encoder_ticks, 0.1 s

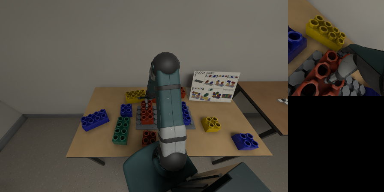R joints 16 37 121 -2 9, 515 -112 99, -17 15 -97, 89 -40 -22, 83, tips 15 -1 125, 21 96 125, 4 97 125. Torso joints 627. Base. Camera 11 141 856, 60 -27 -75, -41 -91 0
2234,2464,3429,2020,2154,83,15,-1,125,21,96,125,4,97,125,627,0,0,2048

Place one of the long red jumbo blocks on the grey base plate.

2234,2479,3426,2009,2154,68,16,15,126,21,84,127,4,89,125,627,0,0,2048
